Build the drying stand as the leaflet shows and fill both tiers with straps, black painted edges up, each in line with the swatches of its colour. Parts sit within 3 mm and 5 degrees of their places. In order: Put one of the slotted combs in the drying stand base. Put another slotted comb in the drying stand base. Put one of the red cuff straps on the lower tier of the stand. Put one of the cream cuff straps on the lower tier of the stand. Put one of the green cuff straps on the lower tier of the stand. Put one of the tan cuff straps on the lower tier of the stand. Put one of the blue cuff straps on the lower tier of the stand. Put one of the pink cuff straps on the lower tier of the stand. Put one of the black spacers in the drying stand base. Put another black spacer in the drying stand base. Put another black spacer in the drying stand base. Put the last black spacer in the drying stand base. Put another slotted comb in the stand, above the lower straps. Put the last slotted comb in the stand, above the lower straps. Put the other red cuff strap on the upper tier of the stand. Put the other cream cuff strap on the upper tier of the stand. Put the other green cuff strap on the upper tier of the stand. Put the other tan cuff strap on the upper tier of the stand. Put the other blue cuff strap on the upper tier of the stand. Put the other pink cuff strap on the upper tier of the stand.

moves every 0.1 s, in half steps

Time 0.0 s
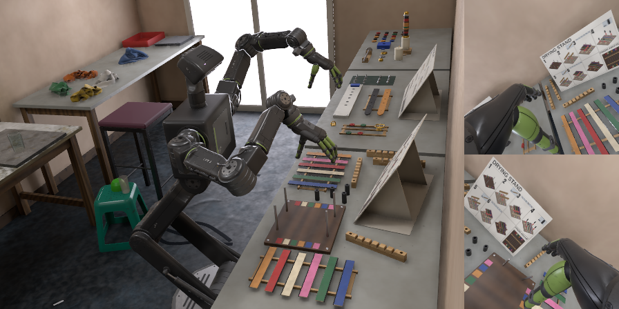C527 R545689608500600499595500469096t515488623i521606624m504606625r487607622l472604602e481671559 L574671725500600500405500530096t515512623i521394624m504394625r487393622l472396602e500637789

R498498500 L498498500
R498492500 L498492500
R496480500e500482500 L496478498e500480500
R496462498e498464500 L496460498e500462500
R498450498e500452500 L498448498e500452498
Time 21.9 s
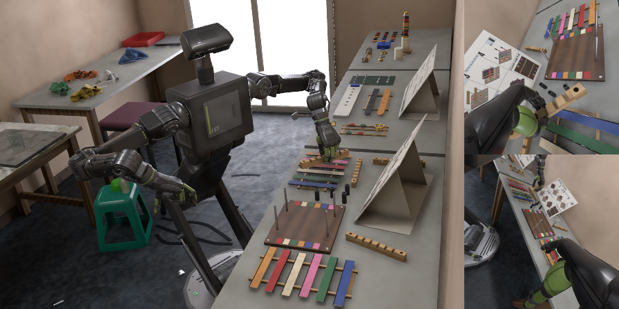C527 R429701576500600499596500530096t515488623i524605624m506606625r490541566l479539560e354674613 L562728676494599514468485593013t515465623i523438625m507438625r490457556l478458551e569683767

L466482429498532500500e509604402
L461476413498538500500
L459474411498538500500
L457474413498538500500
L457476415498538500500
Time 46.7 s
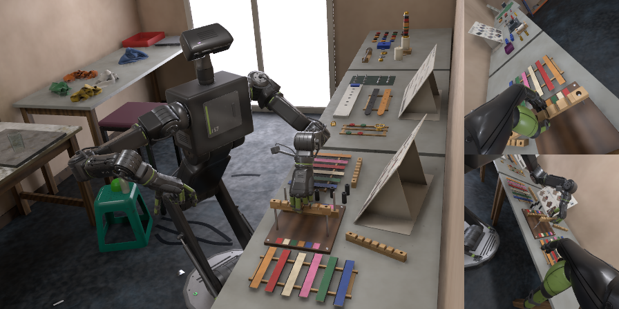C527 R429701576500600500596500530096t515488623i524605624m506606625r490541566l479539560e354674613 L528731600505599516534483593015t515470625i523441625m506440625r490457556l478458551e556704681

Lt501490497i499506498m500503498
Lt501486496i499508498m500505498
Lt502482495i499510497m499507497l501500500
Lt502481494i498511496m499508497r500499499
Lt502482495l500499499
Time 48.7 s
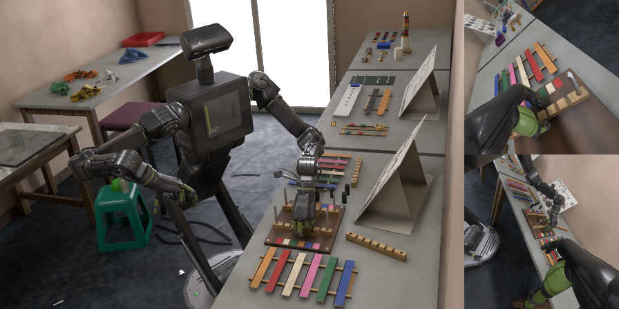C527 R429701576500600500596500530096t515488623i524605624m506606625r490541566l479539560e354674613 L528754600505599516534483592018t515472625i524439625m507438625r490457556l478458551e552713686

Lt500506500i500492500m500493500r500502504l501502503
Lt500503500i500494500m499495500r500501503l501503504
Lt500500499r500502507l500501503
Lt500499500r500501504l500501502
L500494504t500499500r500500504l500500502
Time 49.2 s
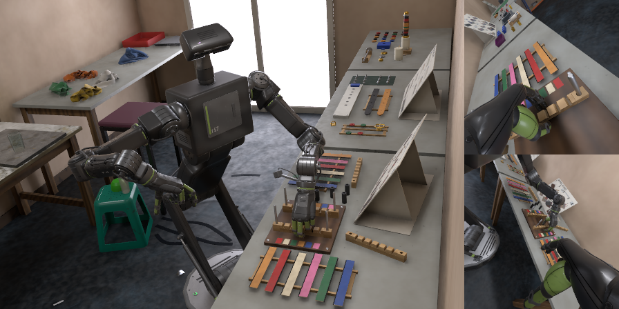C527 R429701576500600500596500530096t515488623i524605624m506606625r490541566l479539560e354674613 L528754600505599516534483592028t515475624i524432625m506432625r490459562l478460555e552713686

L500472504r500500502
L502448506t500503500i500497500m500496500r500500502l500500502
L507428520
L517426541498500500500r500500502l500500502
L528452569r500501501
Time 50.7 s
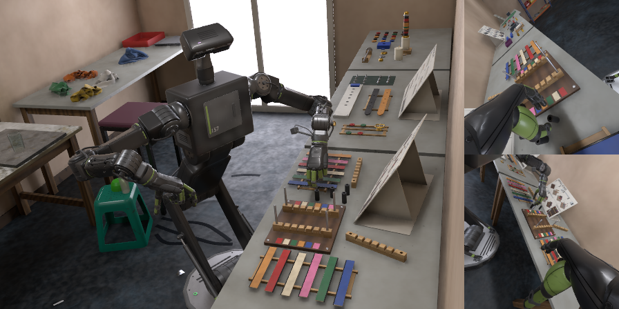C527 R429701576500600500596500530096t515488623i524605624m506606625r490541566l479539560e354674613 L550741658503600507537493593035t515478625i524429625m506428625r490460566l479461559e570701750

L541504603498502502500
L537504597496502502500
L535504591496502502500
Re500498500 L533504589498502502500e503300520
L537502589498500502500e488336506
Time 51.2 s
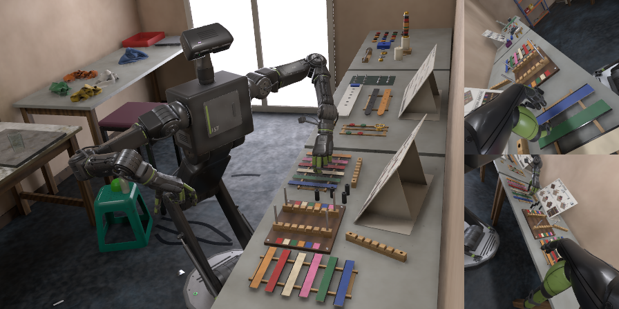C527 R429701576500600499596500530096t515488623i524605624m506606625r490541566l479539560e354674613 L559742684501600504539496592035t515478625i524429625m506428625r490460566l479461559e571658770

L543500593496498500500e469390517
L545502599494500500500
L541510597494502502500
L533524589
L522536565498502502500
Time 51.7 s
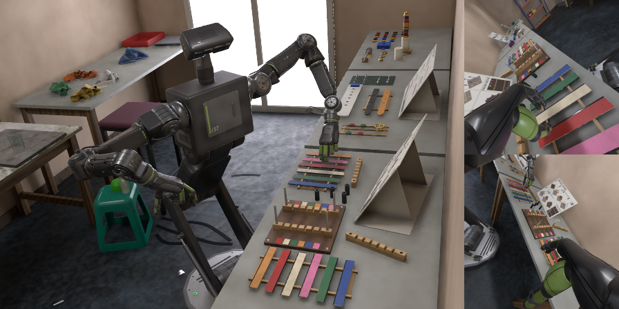C527 R429701576500600499596500530096t515488623i524605624m506606625r490541566l479539560e354674613 L570745709501600500538500592035t515478625i524429625m506428625r490460566l479461559e561642778

L511544530
L502538506
L500520498
hold
hold
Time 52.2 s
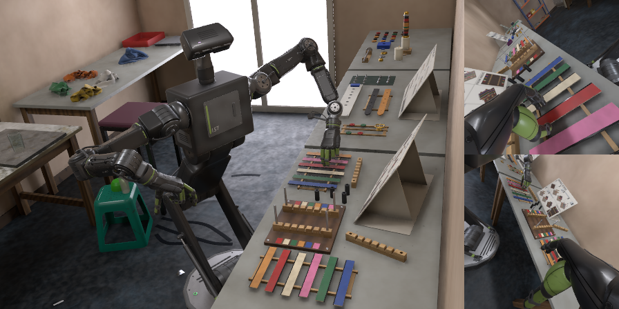C527 R429701576500600499596500530096t515488623i524605624m506606625r490541566l479539560e354674613 L571752713500600499539500592035t515478625i524429625m506428625r490460566l479461559e563647778

hold
hold
L500498500
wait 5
L500500498
hold
hold
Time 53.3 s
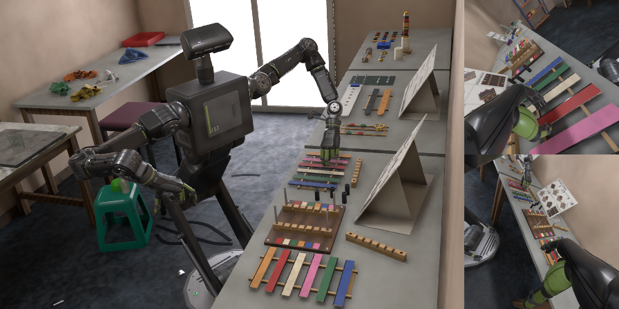C527 R429701576500600499596500530096t515488623i524605624m506606625r490541566l479539560e354674613 L571752713500600500539500592035t515478625i524429625m506428625r490460566l479461559e563647778

hold
L502512498502500500500
L504526498
L504528498
L502522500
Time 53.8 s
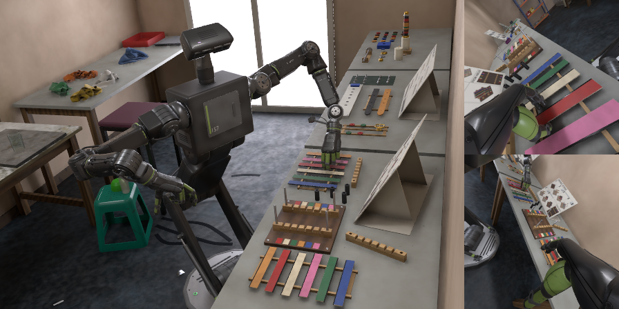C527 R429701576500600499596500530096t515488623i524605624m506606625r490541566l479539560e354674613 L572757713500600500539500592035t515478625i524429625m506428625r490460566l479461559e564650777

L500512500
hold
hold
Lt500495500i500505500m500506500
Lm500510500
Lt500495500i500505500m500505500
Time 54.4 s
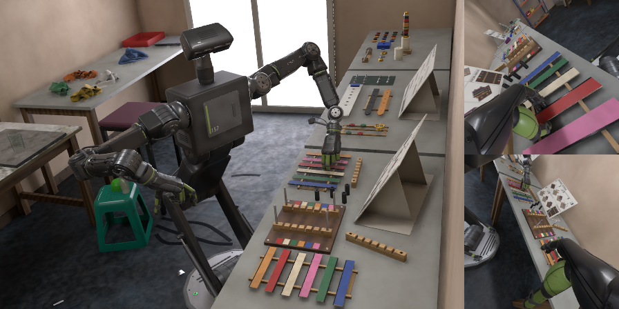C527 R429701576500600499596500530096t515488623i524605624m506606625r490541566l479539560e354674613 L571758713500600500539500592027t515475625i524432625m506433626r490460566l479461559e565652776

Lt500498500i500505500m500502500
Lt500497499i500501500m500502499
Lt500495499i499501500m500504499r500499498l500499499
Li499501499r500500497l500499498
Lt500494499i500503499m500504499l500500497
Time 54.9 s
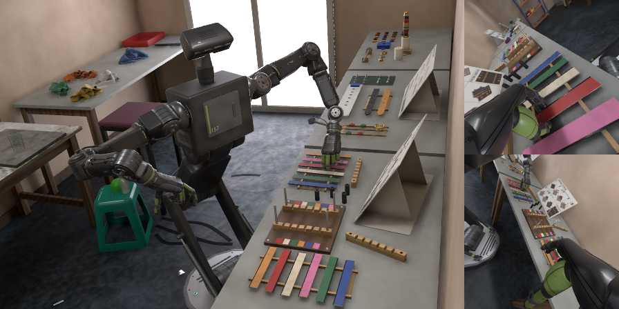C527 R429701576500600499596500530096t515488623i524605624m506606625r490541566l479539560e354674613 L571758713500600500539499592025t515474625i523434625m506435626r490460564l479460558e565652776

Lr500500497l500500498
hold
hold
Li499502500r499499499l500499499
Re504516498
Re508528496
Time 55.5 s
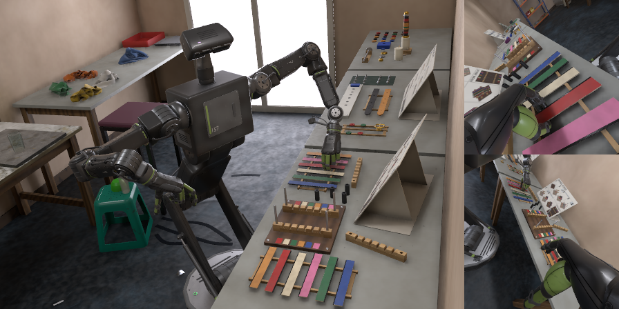C527 R429701576500600499596500529096t515488623i524605624m506606625r490541566l479539560e354675613 L571758713500600500539499592025t515474625i523434626m507435626r490459561l478460555e565652776

Re510528494
R502500500e512530494
Re514534494
Re518536493
Re520540493
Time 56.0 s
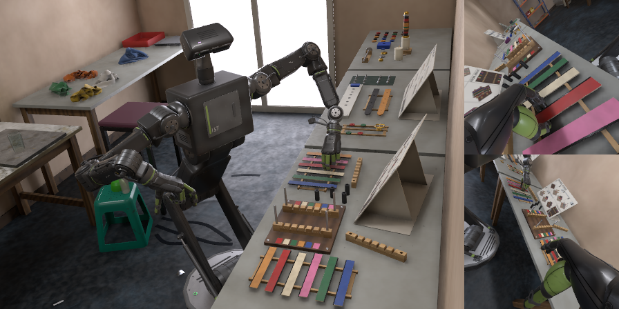C527 R429701576500600499596500529096t515488623i524605624m506606625r490541566l479539560e358684612 L571758713500600500539499592025t515474625i523434626m507435626r490459561l478460555e565652776

R500498500e524542491
R512498502500502500500t500510501i500486501m500489500e522530489 L500490500
R534496505500508502500t500512501i500485501m500488500e512502486 L500470500
R556494510500516504500t500514501i500488500m500488500e507474480 L500456490500498500500
R572492512500522506500t500512500i500489500m500488500 L497452470498496502500
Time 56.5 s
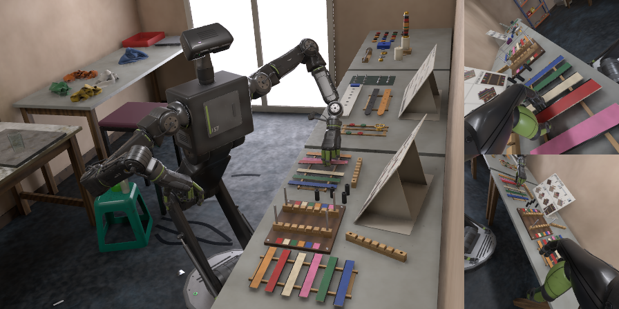C527 R437701578497600500598503521075t515502624i524590625m506593625r490541566l479539560e362687608 L572751711500600500538500592025t515474625i523434626m507435626r490459561l478460555e563648777

R580492513498524506500t500512500i500488500m500488500 L493454454498494502500
R578494512498524506500t500512500i500488500m500488500e533486461 L492460442496494502500
R578494512500524504500t500511500i500488500m500488500e563532454 L490466434496492502500
R582492513500524504500t500510500i500488500m500488500e578536450 L490468426496492502500
R592492515498528506500t500509500i500489500m500488500e590524447 L489464416494492500500e523514477
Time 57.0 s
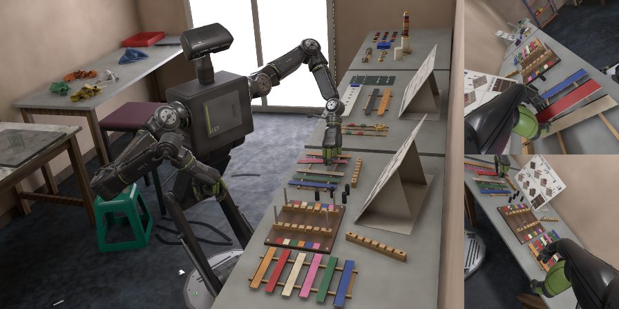C527 R458699581491600500600509498037t515519625i524570626m506573625r490541566l479539560e374686597 L570741693499600497532503595025t515474625i523434626m507435626r490459561l478460555e565648775

R602492517498530508500t500509500i500494500m500489500 L487462408492490500500
R605490519498532508500t500509500i500496500m500495500 L485460403494488502500
R605488519498532508500t500504500m500497500 L487458404492488502500
R603488519496532506500t500500499e619488466 L489458406492488502500
R603490521496532506500t500506499i500497499m500496499r500500499l500501499e611470471 L489456404492488502500
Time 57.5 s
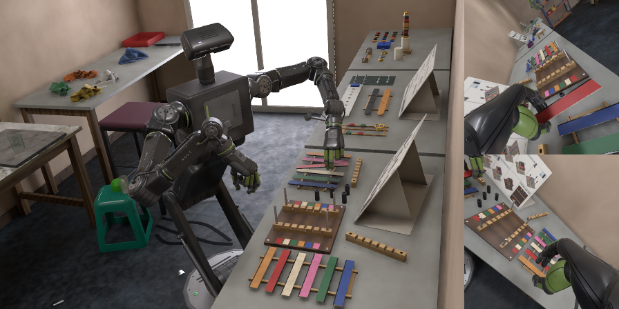C527 R486697586484599502594516469022t515527624i524564626m506565626r490541566l479539560e406688585 L567731667498600490523510597025t515474625i523434626m507435626r490459561l478460555e571666769

R601490521498532508500t500502500i500500499m500499500r500499500l500501500e607452477 L489454404492488500500
R602492517498532508500i500501500e607442485 L487456404492488500500
R602492515498534508500e600436493 L485458401492488500500
R600492517498534506500m500501500e604442505 L483458401494490502500
R599490519498532506500r500501500e608444517 L483456403494490502500
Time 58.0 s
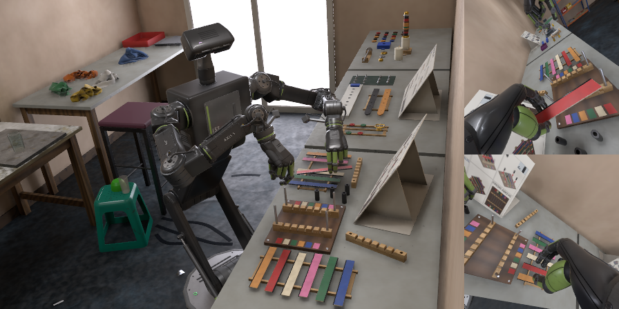C527 R515695591477597506578522442020t515529624i524564625m506564625r490540566l479539560e435673582 L564720640498599484512516598025t515474625i523434626m507435626r490459561l478460555e574695746

R599492519498532506500e609448529 L483456405492490500500
R597490519498530506500e605452539 L483456405492488500500
R592492517500528506500 L483458405490488500500
R570494512500524504500 L481460407488486500500
R546496509498516502500e547452532 L481462415482484497500
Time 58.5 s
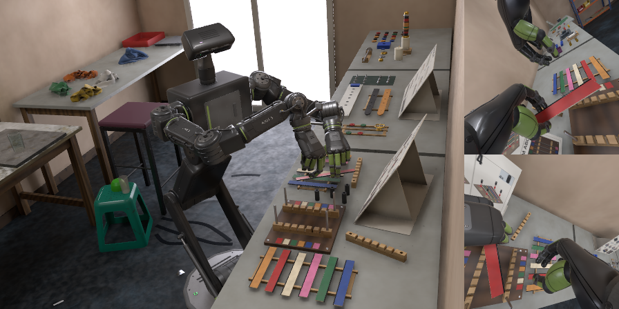C527 R538694595473596511559526424020t515529624i524564625m506564625r490540566l479540560e462661593 L561710614501597476501524597025t515474625i523434626m507435626r490459561l478460555e574701718

R520496505e520458515 L476470437476482493500
R502496502500502498500e504484504 L475480463470482491500
R496500502 L477488481468482491500
L478492491466480489500
L480496495466480489500
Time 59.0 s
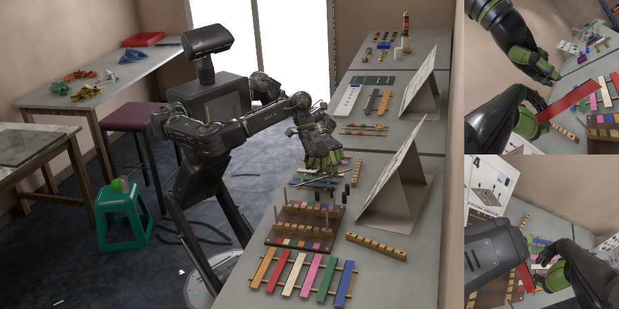C527 R540693596473596511558525423020t515529624i524564625m506564625r490540566l479540560e464656595 L555706605515586452488550586025t515474625i523434626m507435626r490459561l478460555e567710712

L478498499468482489500
L480498501468482489500
L480500503468482489500
L480500507468482489500
L480500507468482489500
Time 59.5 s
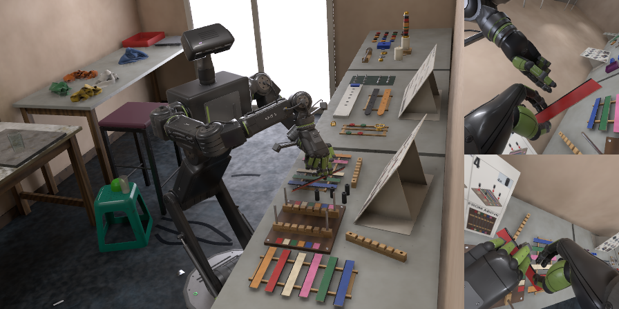C527 R540694595473596511558525423020t515529624i524564625m506564625r490540566l479540560e464656595 L551705605532567433482574565025t515474625i523434626m507435626r490459561l478460555e552726717

L480502507468480487500
L480502505468480487500
L482502505468480489500
L484504505468482489500e396534511
L484504505468482489500e412522509
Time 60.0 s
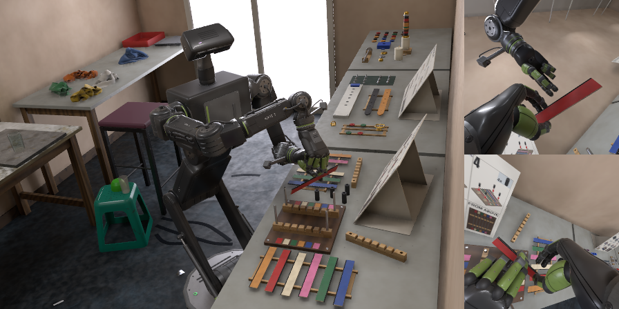C527 R540693595473596511558525423020t515529624i524564625m506564625r490540566l479540560e464656595 L547705606549542424481591537025t515474625i523434626m507435626r490459561l478460555e525739720

L484502505470482489500e430512504
L486500504478486491500e458506499
L488498504484492493500e484502497
L494498504490496496500
L496498502496498498500
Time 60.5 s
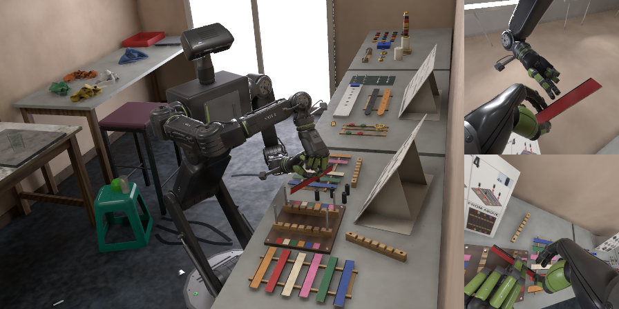C527 R540694595473596511558525423020t515529624i524564625m506564625r490540566l479540560e464656595 L544705606558527423484596521025t515474625i523434626m507435626r490459561l478460555e515741721

hold
hold
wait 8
L498496502
R496496502
hold
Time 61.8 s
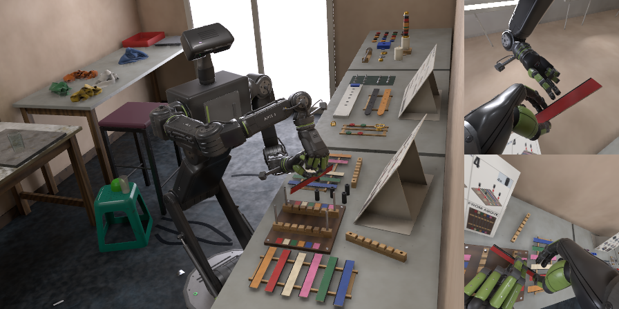C527 R539693595474596511558525423020t515529624i524564625m506564625r490540566l479540560e464656595 L544705606558526423484596521025t515474625i523434626m507435626r490459561l478460555e515741721

L498498502
hold
R500510504502498500500 L498498502
R500526510504496500500t500501500i500499500m500499500
R496534510502494500500t500505500i500495500m500495500
R492534508
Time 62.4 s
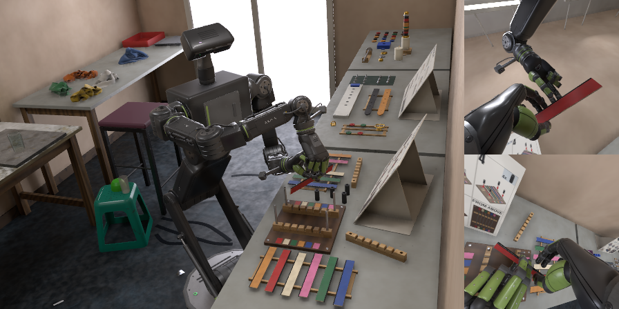C527 R539698597473595512560527425017t515531624i524563625m506563625r490540566l479540560e464659594 L544705606558526423484596521025t515474625i523434626m507435626r490459561l478460555e515741721

R492524506t500505500i500495500m500495500
R494510504t500504500i500495500m500495500
Rt500504500i500495500m500495500
Rt500504500i500494500m500495500
Rt500504500i500494500m500494500
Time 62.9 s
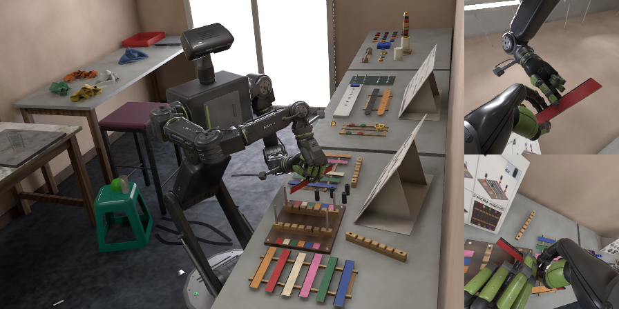C527 R538702597473596512561526425003t515537625i524555626m506555626r490540566l479540560e463661594 L544705606558526423484596521025t515474625i523434626m507435626r490459561l478460555e515741721

Rt500501499i500499499m500499499
Rt500506498i499498498m500498498r500500499l500500499
Rt501511496i498497498m500497497r500500497l500500497
Rt501512496i498495498m500496498
Rr500500497l501500497
